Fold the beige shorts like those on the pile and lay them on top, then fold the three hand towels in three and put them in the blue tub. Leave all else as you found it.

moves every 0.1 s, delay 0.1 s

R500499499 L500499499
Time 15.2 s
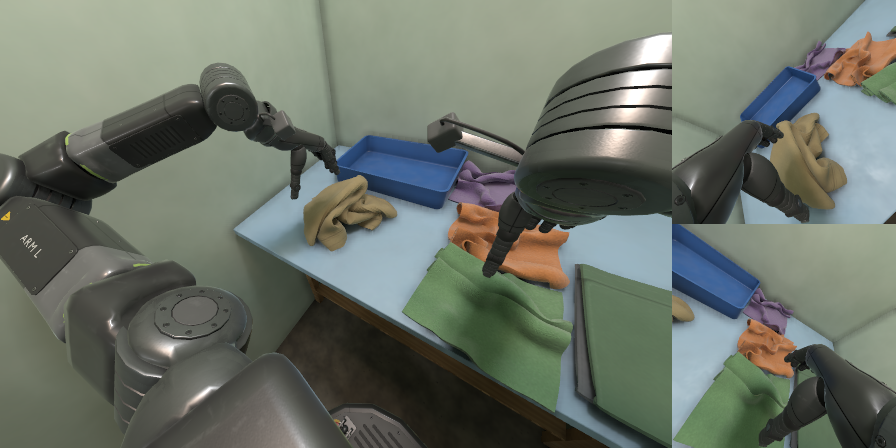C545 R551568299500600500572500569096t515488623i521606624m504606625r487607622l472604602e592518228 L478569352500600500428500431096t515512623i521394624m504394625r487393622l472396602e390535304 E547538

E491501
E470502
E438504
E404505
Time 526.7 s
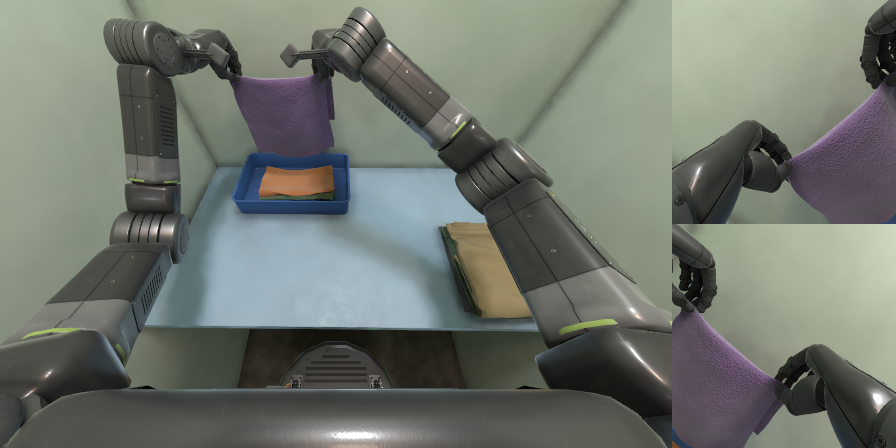C554 R490557401485584552477446581001t516544622i524560626m504560626r487552622l472554609e563560313 L437557401509584553486554417000t516455621i520441625m504441626r488447622l473445609e417585301 E500552

R502504520 L501504519
R502505517 L501505517
R502505515 L501505515
R502504511 L501504511
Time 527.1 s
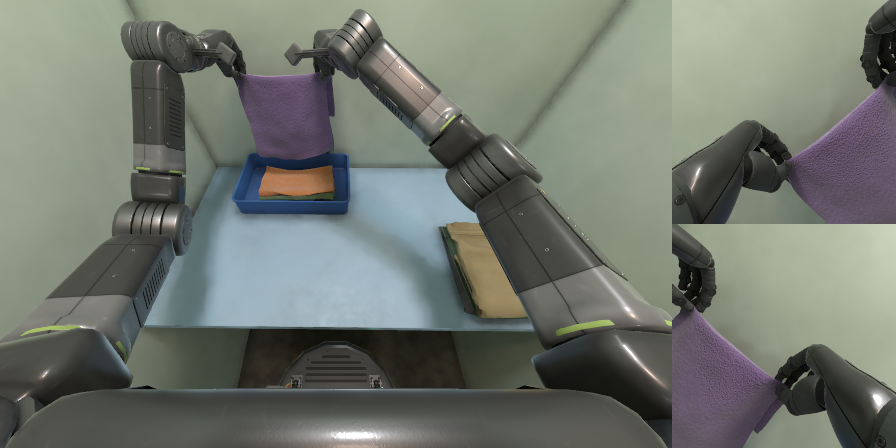C554 R490559409485584552477446581001t516544622i524560626m504560626r487552622l472554609e558559313 L437559409509584553485554417000t516455621i520441625m504441626r488447622l473445609e420582303 E500552

R502502507 L501503507
R502501503 L501500503
hold
hold
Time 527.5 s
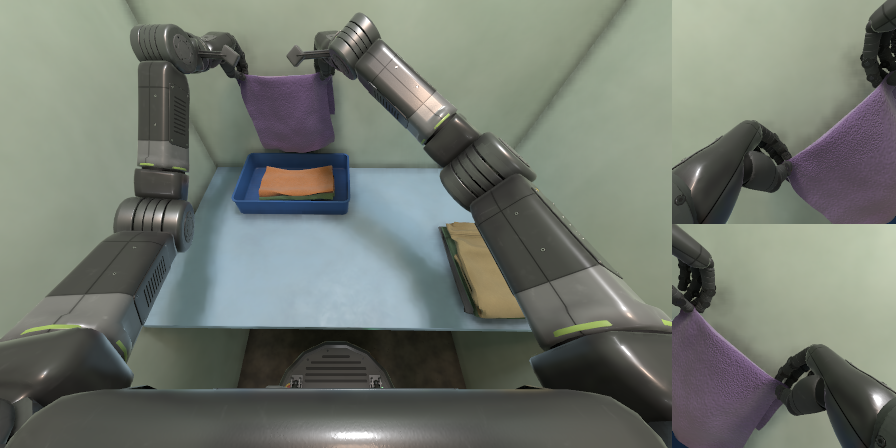C554 R490561412485584552477446581001t516544622i524560626m504560626r487552622l472554609e556558313 L437561412509584554486554417000t516455621i520441625m504441626r488447622l473445609e421580304 E500552

hold
hold
hold
hold
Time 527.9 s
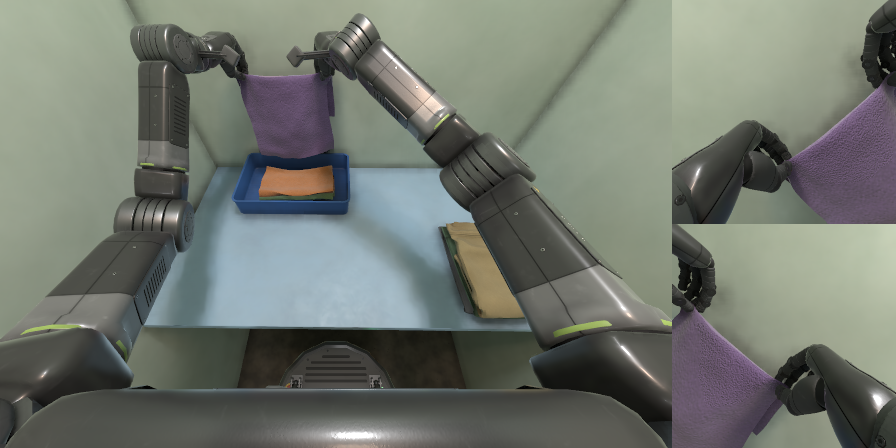C554 R490561412485584552477446581001t516544622i524560626m504560626r487552622l472554609e556558313 L437561412509584554486555417000t516455621i520441625m504441626r488447622l473445609e421580304 E500552

hold
hold
hold
hold
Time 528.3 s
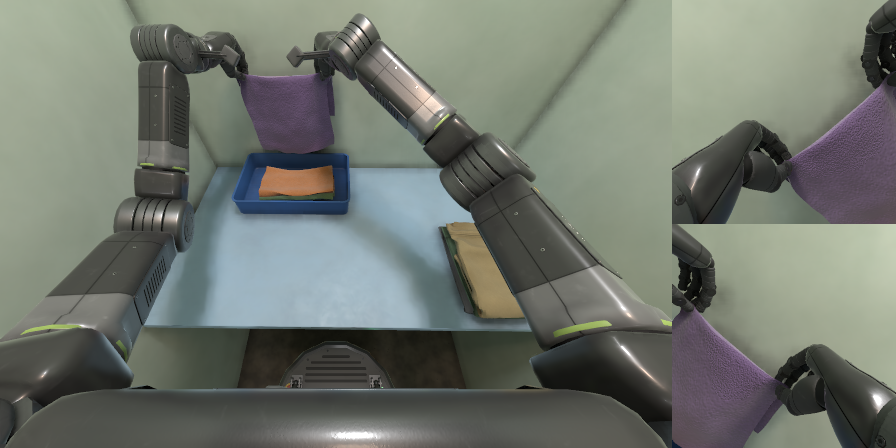C554 R490561412485584552477446581001t516544622i524560626m504560626r487552622l472554609e556559313 L437561412509584554486555417000t516455621i520441625m504441626r488447622l473445609e421580304 E500552

hold
hold
hold
hold
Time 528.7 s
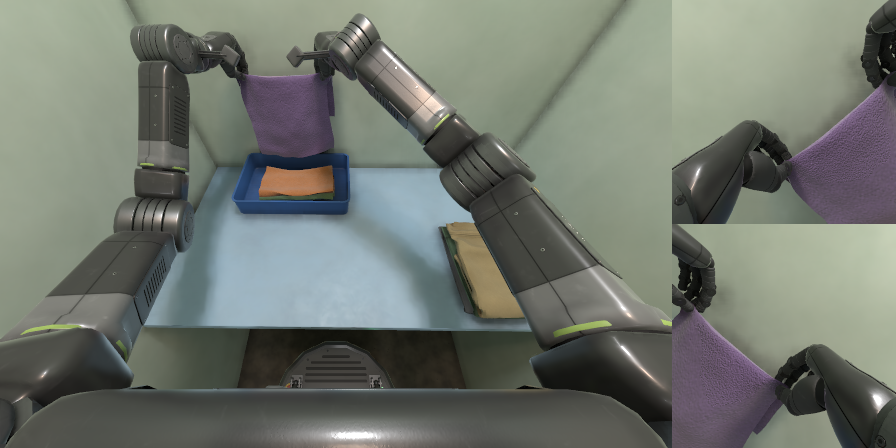C554 R490561412485584552477446581001t516544622i524560626m504560626r487552622l472554609e556559313 L437561412509584554486555417000t516455621i520441625m504441626r488447622l473445609e421580304 E500552

hold
hold
hold
R501503498 L500502498
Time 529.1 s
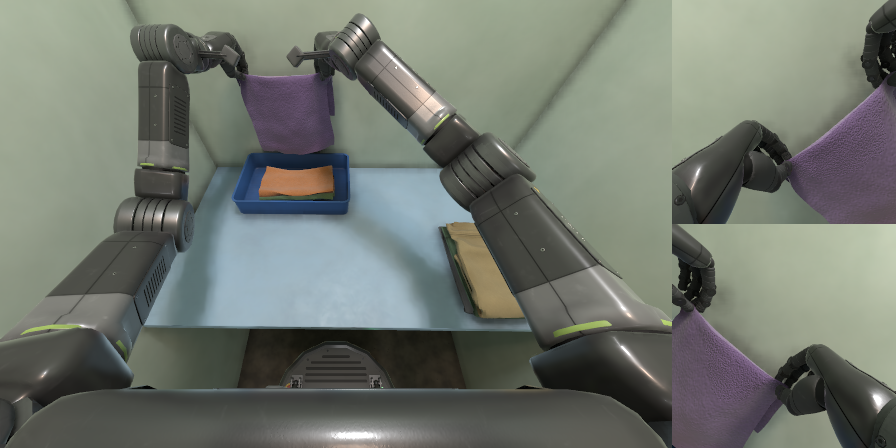C554 R490561412485584552477446581001t516544622i524560626m504560626r487552622l472554609e556559313 L437561412509584554486555417000t516455621i520441625m504441626r488447622l473445609e421580304 E500552

R501507498 L500506498
R501514496e505506499 L500511496499500500500
R501516494499500500500e505508499 L500514494
R502518491498500500500e505510499 L501516491498500501500
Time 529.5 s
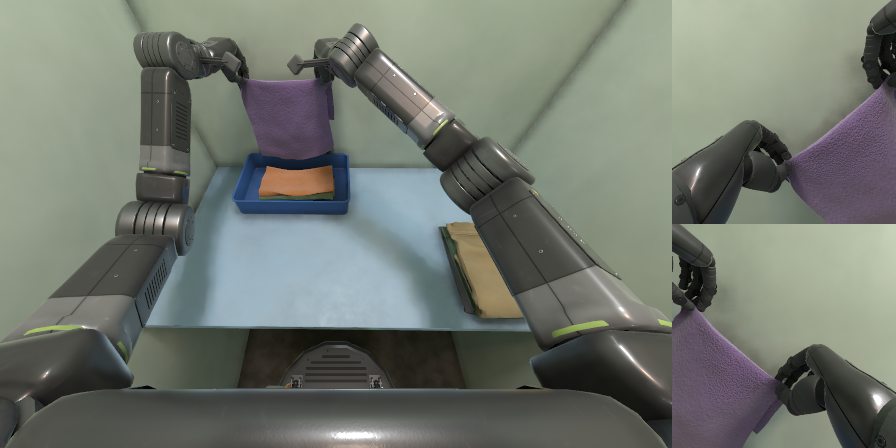C554 R490565411485584552477446581001t516544622i524560626m504560626r487552622l472554609e556560313 L437564411509584553486554417000t516455621i520441625m504441626r488447622l473445609e421582303 E500552

R501517489498500500500e505512498 L501516489498500501500
R501516487498500499500 L501515487497500501500
R501516485497500499500 L500515485497500500500
R502514484496501499500 L500514484497500500500
